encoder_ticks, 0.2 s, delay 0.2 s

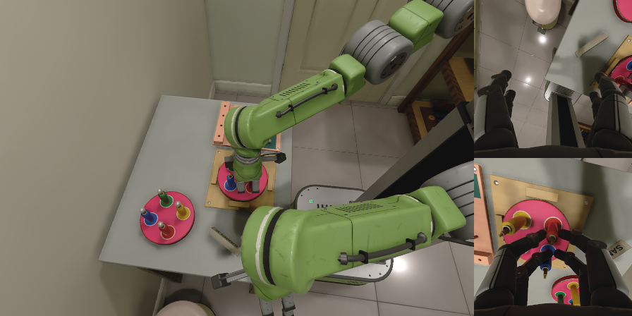R joints -36 10 50 28 34 -108 -30, 479 90 62, -1 -3 -100, -19 98 -3, 17, tips 18 -17 146, 18 16 146, -18 8 144, -18 -8 144. L joints 21 -29 77 61 125 142 -145, 426 331 164, -1 0 -100, 37 -93 0, 126, tips 18 74 147, 18 -74 147, -18 -74 147, -18 74 147. Torso joints 802. Base. Camera 468 393 696, 6 -51 -86, -99 -11 -1
1635,2157,2617,2372,2431,816,1705,17,18,-17,146,18,16,146,-18,8,144,-18,-8,144,2286,1723,2927,2740,3466,3659,403,126,18,74,147,18,-74,147,-18,-74,147,-18,74,147,802,0,0,2048

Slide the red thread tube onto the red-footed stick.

1636,2138,2665,2375,2453,772,1727,32,18,-24,146,18,24,146,-18,21,146,-18,-21,146,2286,1723,2927,2740,3466,3659,403,126,18,74,147,18,-74,147,-18,-74,147,-18,74,147,802,0,0,2048
